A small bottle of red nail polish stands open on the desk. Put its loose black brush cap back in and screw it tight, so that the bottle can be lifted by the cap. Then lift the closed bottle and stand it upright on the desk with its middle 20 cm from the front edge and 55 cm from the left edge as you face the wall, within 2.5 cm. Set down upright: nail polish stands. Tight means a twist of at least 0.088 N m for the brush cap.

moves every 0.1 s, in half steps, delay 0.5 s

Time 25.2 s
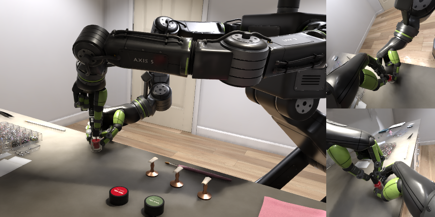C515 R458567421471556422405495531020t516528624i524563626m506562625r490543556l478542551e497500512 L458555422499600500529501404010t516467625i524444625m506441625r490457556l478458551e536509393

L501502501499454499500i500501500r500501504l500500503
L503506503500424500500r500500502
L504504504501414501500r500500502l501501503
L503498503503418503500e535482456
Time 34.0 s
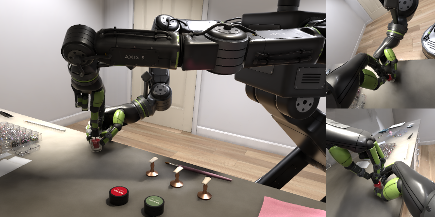C515 R458567422471556422405495531018t516529624i525563626m506562625r490543556l478542551e497499511 L458556422499600500508500400007t516464624i524443625m506441626r489457556l478458551e530506406

L503498500t500502500i500498501m500500499r500501505l500501503
L501500501500490500500t500499500m500501500r500500504l501502504
L501500504500472500500i500501500r500499503
L504502502500460500500r500500502l501501503
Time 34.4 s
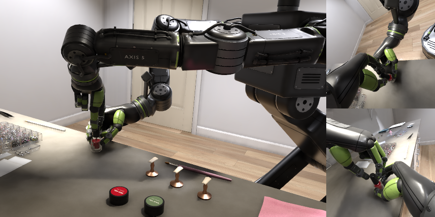C515 R458567421471556422405495531018t515529624i525562626m506562625r490543556l478542551e497499511 L458556422499600500508500400019t516470625i524437625m506434626r490458557l478459552e530506406

Rt502527490i495482493 L506502503500456500500r500500502
L504500504501456501500
L504500504501444501500r500501501
L503500503501428501500e543498443
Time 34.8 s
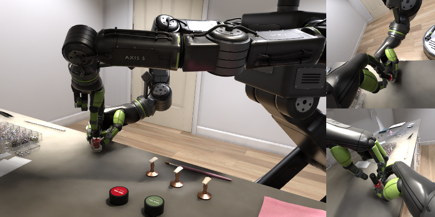C515 R458567421471556422405495531018t515529624i525562626m506562625r490543556l478542551e497499511 L457556422499600500514500401025t515473625i524433626m506433625r490459563l478461557e530506404

L503498503501418501500
L503496503503418503500
L501498504503420503500e518498481
L501498504501418501500e507526499
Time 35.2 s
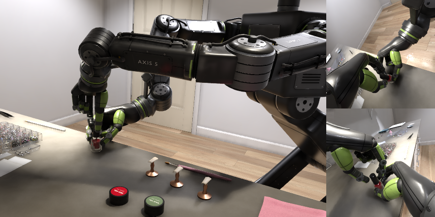C515 R458567421471556422405495531019t515529624i523563626m506562625r490543556l478542551e497499511 L458556423500600499546500411024t515473624i524434625m506434626r490459565l479461559e539511390

L500498506500410500500e492542518
L500496503501414501500
L500496503500448503500
hold
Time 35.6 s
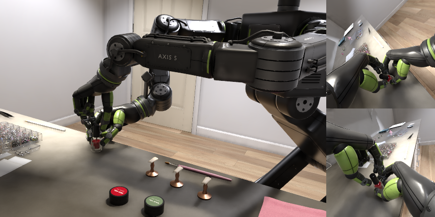C515 R458567421471556422405495531019t515529624i523563626m506562625r490543556l478542551e497499511 L458557422500600499587500452024t515473625i524434625m506434626r490460566l479461559e547509379

L501498501499498499500
hold
hold
L500500500t500495500i500505500m500506500
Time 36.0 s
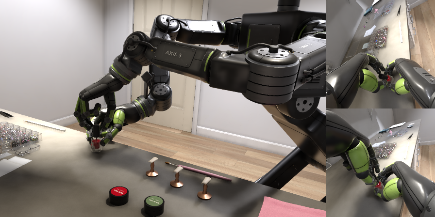C515 R458567421471556422405495531019t515529624i523563626m506562625r490543556l478542551e497499511 L458556423499600501600501510024t515473625i524434625m506434626r490460566l479461559e547515381

L501500499
Lt500495500i500505500m500506500
L501498499t500495500i500505500m500506500
Lt500495500i500505500m500501499
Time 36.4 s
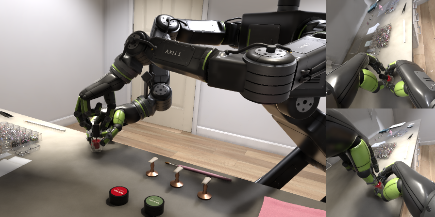C515 R458567421471556422405495531019t515529624i523563626m506562625r490543556l478542551e497499511 L458556423499600500599501513024t515473625i524434625m506434626r490460566l479461559e546514382

L501498501500506500500t499500500i500505500
L501498501500536500500i500506500m500500499
L501500501500570497500i500506500e512486483
L501498499500574497500t500491498i499503499m500503499
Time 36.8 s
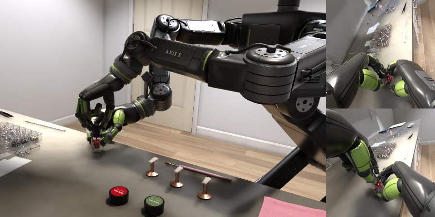C515 R458567421471556422405495531019t515529624i523563626m506562625r490543556l478542551e497499511 L458557422499600500599501512013t515468625i524439625m506440626r490460566l479461559e546515381

L500496497500560500500t502481494i498506497m500508497r500499498l500499498
L500498500501550501500t503472488i497511494m499512494r500500497l501500497
L500498503501546501500t502472487i496513493m499513493r500500497l501500497
L500498503500546500500t501473488m499514493r500500497l501499497
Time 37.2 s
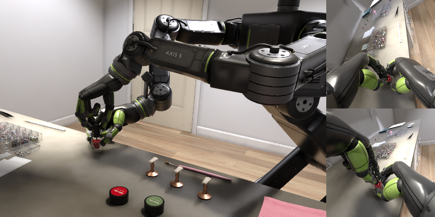C515 R458567421471556422405495531019t515529624i523563626m506562625r490543556l478542551e497499511 L458557422500600500600500494010t515467625i524446626m506439625r490460566l479461559e547515380

R503504503 L500496503500546500500r500500497l500500498
L500496503500544500500t500474489i498514495r500500497l500500498
L500496503500544500500i498514494r500500497l500500498
L500496503500546500500
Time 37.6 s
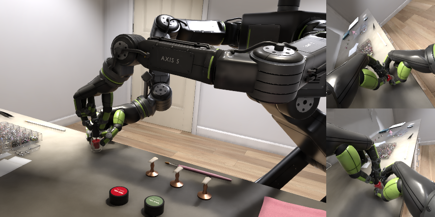C515 R458567421471556422405495531019t515529624i523563626m506562625r490543556l478542551e497499511 L458557422500600500588500452005t517463624i525447625m506440625r490460563l479461557e548513379

L500496503500546500500t498474489i496511495r500499498l500499498
L500496503499546499500
L500496503499546499500
L500494503499546499500r500499499l500499499
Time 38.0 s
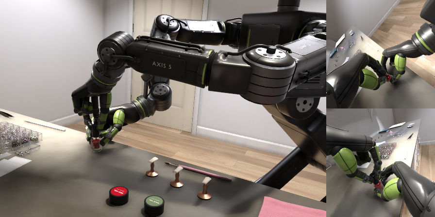C515 R458567421471556422405495531019t516529624i523563626m506562625r490543556l478542551e497499511 L458557422500600500567500426003t518463624i524447625m505441625r490460560l479461554e545515382

L500494503499544499500
L500494503500534500500t496475489r499499499l500499499
Rt500527490i498481493m500488496 L501494504
hold
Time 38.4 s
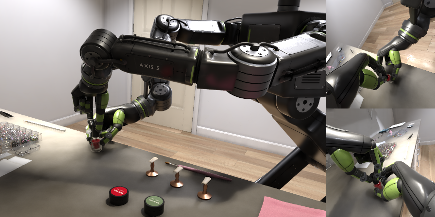C515 R458567421471556422405495531019t516529624i523563626m506562625r490543556l478542551e497499511 L458557422500600500539500408003t518463624i524448625m505441625r490459557l478460552e540514389

L503494503499502501500t494475488r500499499
hold
hold
Lt496483493i498509496m500510495
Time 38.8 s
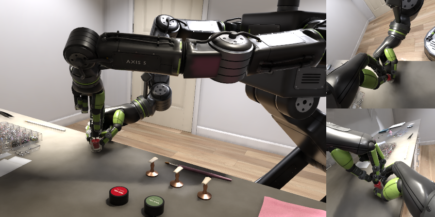C515 R458567421471556422405495531019t517528624i523563626m506561625r490543556l478542551e497499511 L458557422500600501513501401003t519462624i524447625m505441625r490458556l478458551e532509402

Lt498495498i499503499m500503499
Rt498528490 Lt500501500i500499500m500499500
Lt499503500i500497500m500496500
Lt499505500i501493500m500494500r500500501l500500501
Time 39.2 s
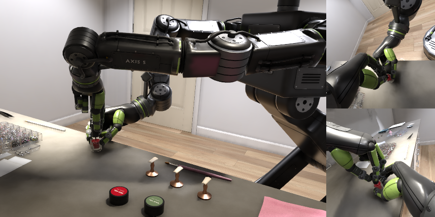C515 R458567421471556422405495531019t517528624i524563626m507561626r490543556l478542551e497499511 L458557422500600500512500401003t519462624i524447625m505441625r490457556l478458551e531509403

Lt497509500i499489500m501491500r500501502l500501501
Lt495509499i499488499m501496500r500502506l501502505
Lt496505500i499494500r500501504l501503505
L504500502500494500500t498501500i500499500r500502504l501501505
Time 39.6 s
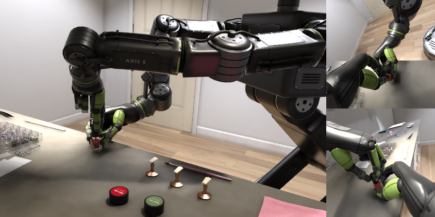C515 R458567421471556422405495531019t516528624i524563626m507562626r490543556l478542551e497499511 L458557422500600500512500401007t520464624i525445625m505440625r490457556l478458551e531509403

L503500503500476500500m500501500r500501505l500500504
L503502500500456500500t500499500e539524433
Rt502528490i497483493m499487494 L503500500501448501500t500499500r500500502
L504500502501438501500r500499501
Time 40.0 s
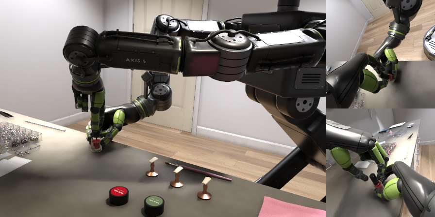C515 R458567421471556422405495531019t515528624i524562626m507562626r490543556l478542551e497499511 L458556422500600500512500401026t516474624i524433625m506432625r490459560l478460554e531508403

L503498503501424501500l501500501
L503498503501414501500
L501498504501414501500
L503498506501414501500e517510483
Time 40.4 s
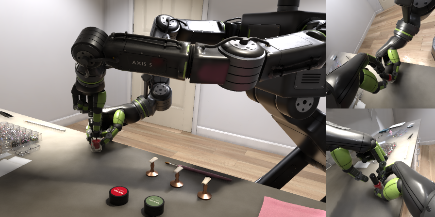C515 R458567421471556422405495531019t515528624i524562626m507562626r490543556l478542551e497499511 L458557422500600499534500406025t515473624i524433625m506434625r490460565l478461559e536512395

L501496504501412501500e508526500
L500496503500422503500
L498496504500456503500
L500498503
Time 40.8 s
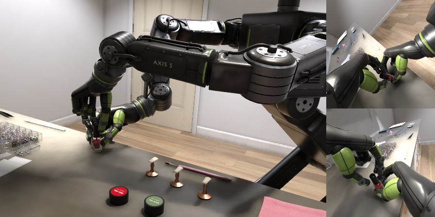C515 R458567421471556422405495531019t515528624i523562626m507562626r490543556l478542551e497499511 L458557422500600499579499439024t515473624i524433625m506434625r490460566l479461560e546514382

hold
hold
hold
hold
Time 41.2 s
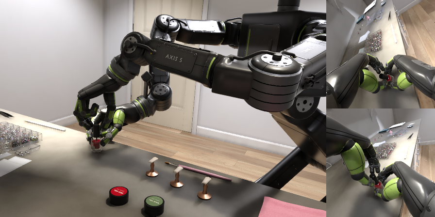C515 R458567421471556422405495531019t515528624i523562626m507562626r490543556l478542551e497499511 L458557422499600500600501492024t515473624i524433625m506434625r490460566l479461560e548517380

hold
L500498503
hold
hold
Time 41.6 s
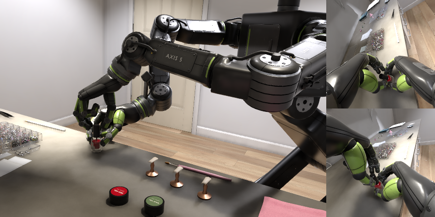C515 R458567421471556422405495531019t515528624i523562626m507562626r490543556l478542551e497499511 L458557422499600500600501494024t515473624i524433625m506434625r490460566l479461560e548517381

hold
L503496500t500496500i500504500m500504500
Rt503528490m498486493
L503498500t500496500i500504500m500504500
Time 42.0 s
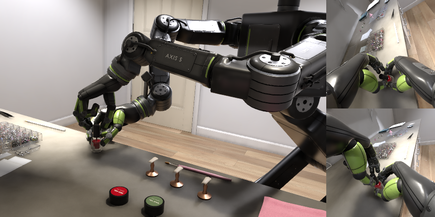C515 R458567421471556422405495531019t515528624i523562626m507562626r490543556l478542551e497499511 L458557422499600500600501494024t515473624i524433625m506434625r490460566l479461560e548517381

Lt500496500i500504500m500504500
Li500504500m500504500
L501498501500504500500t500496500i500504500m500504500
L501498501499534499500t500501500i500505500m500499500e506490492
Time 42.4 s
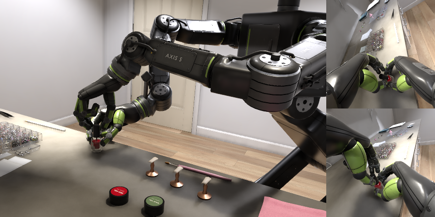C515 R458567421471556422405495531019t515528624i523562626m507562626r490543556l478542551e497499511 L458556422499600500600501494020t515471624i524436625m506436625r490460566l479461560e548517381

L501498499500568497500i500505500m500499500
L501498499501574499500i499505500
L500496500501560501500i499505500
L501498501500548500500t500493499i499503499m500503499l500500499
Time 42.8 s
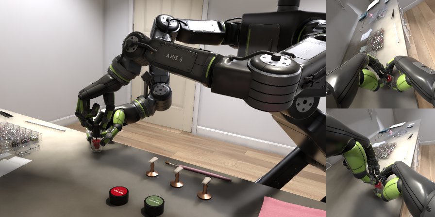C515 R458567421471556422405495531019t515528624i523562626m506561625r490543556l478542551e497499511 L458557422499600500600501494012t515467624i524441625m506440625r490460566l479461560e548517381

L500498500499544499500t501482494i498507496m500508496r500500497l500500498
L500498500500544500500t501479493i498509496m500509496l500500497
L500498500500544500500t500484494i498508496m500507497r500500497
Ri498483494m499488494 L501498501500544500500t500483494i498509496m499508497r500500497l501500498
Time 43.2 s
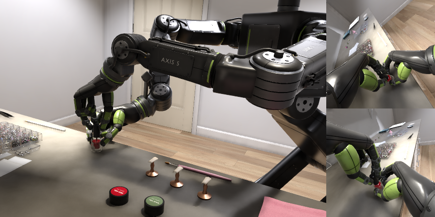C515 R458567421471556422405495531019t515528624i523562625m506561625r490543556l478542551e497499511 L458556422500600500588500452011t515468624i524445626m506439625r490460566l479461560e548516380

L500498503497544500500t499481493i497510496m499509496r500500497l501499498
L500496503497544500500t498484494i498509496m500507497r500500497l501499498
L501496501500544500500t497484494r500500497l500500498
L501496501500544500500t496482492i497511495m500508496l500500498
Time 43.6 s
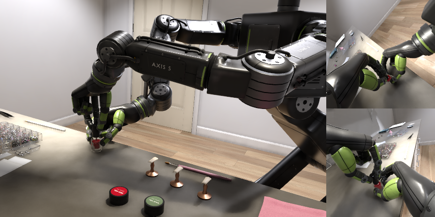C515 R458567421471556422405495531019t516528624i523562626m506561625r490543556l478542551e497499511 L458557422500600501567500426006t517465624i524446625m506441624r490460563l479461557e545517383

L501496501499544499500t495479492i496512495m500509496r500499497l500500498
Rt500528490 L501494501499536499500t495477490i496514494m500510495l500499498
Lt494477490i497515494
Rt499529490m501490496 L504496502i498516493r499499499l500499499
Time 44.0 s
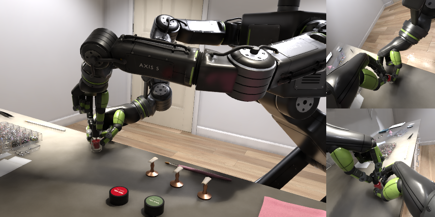C515 R458567421471556422405495531019t517528624i524562626m505561625r490543556l478542551e497499511 L458557422500600500540500408005t520464624i524446625m505442624r490460560l479460555e539515390

L506496500499502501500t493478490l500499499
hold
Lt492478490i496511495m500511494r500498499
hold
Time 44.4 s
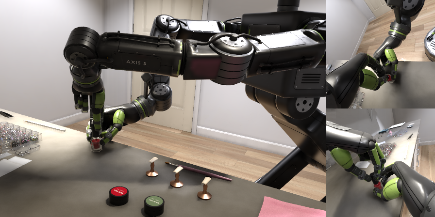C515 R458567421471556422405495531019t517528625i524562626m505560624r490543556l478542551e497499511 L458557422500600501513501401004t520463623i522444625m505443624r490459557l479459552e532510402

Lt495489496i498505498m500506497r500499500
L501496501t501500500i501501500m501500500r500501500
Lt501502500i501499500m501498500
Lt500504500i501497499m500496500r500501500
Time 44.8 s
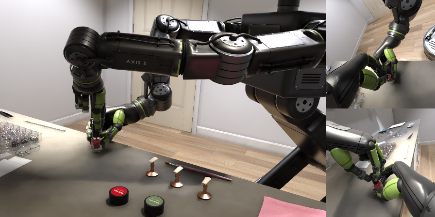C515 R458567421471556422405495531019t517528625i524562626m507561625r490543556l478542551e497499511 L458557422499600500512500401003t520463623i525447624m505442625r490458556l478458551e532510402

Lt497508500i501491499m500492500r500502502l500501501
Rt499528490m499488495 Lt495509500i501487500m501492500r500501504l501503503
Lt495506501i499489501m501496501l500501504
Lt497501501i498496501r500501506l500501503
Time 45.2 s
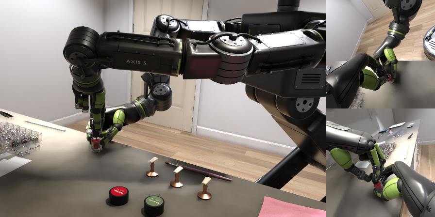C515 R458567421471556422405495531019t517528625i525562626m507561625r490543556l478542551e497499511 L458557422499600500512500401005t521464624i525446625m505442625r490457556l478458551e532509402

L503500503500488500500r500501505
L503500503500466500500i499502500r500500504l500499503e531522443
L503500500500450500500r500500502l500499503
L503500500501442501500r500500502l501500502
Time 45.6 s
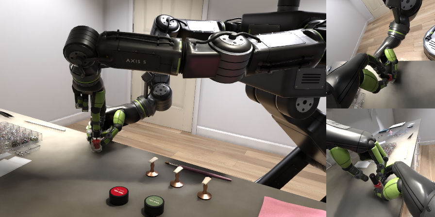C515 R458567421471556422405495531019t515528625i525562626m507562625r490543556l478542551e497499511 L458556422499600500512500401024t518473624i526435624m506433625r490459559l478460553e531509403

L501498501501430501500
L503498503501418501500t499500500l500501501
L503498503501414501500
L503498506501416501500l500500501e528510474
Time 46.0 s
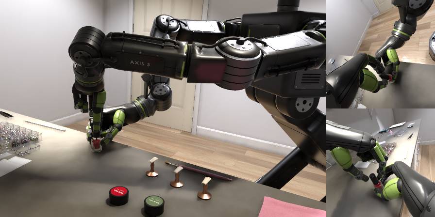C515 R458567421472556422405495531019t515528625i525562626m506562625r490543556l478542551e497499511 L458556422500600499528500404024t516473625i524433625m506433626r490460564l478460557e534511397

L501498507501414501500l501500501e513528496
L500498506500410503500
L500496503500436503500
hold
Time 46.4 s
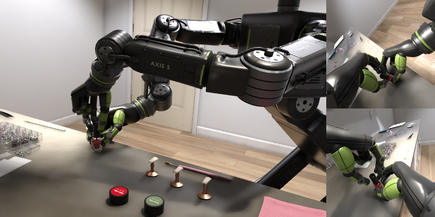C515 R458567421471556422405495531019t515528625i525562626m506562625r490543556l478542551e497499511 L458557422500600499574499433024t515473625i523434625m506433626r490460566l478460558e545516383

L500500500500494500500
hold
L501498501
Lt500495500i500503501m500504500
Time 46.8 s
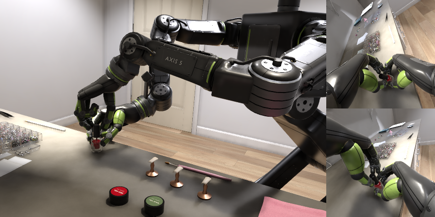C515 R458567421471556422405495531019t515528625i525562626m506562625r490543556l478542551e497499511 L458556422499600500599501489024t515473625i523434625m506433626r490460566l479461559e548519381

Rt502528489 Lt500494500i500504501m500506500
Lt500494500i500505500m500506500
Lt500494499i500508499m500506499
Lt500499499i500507499m500506499
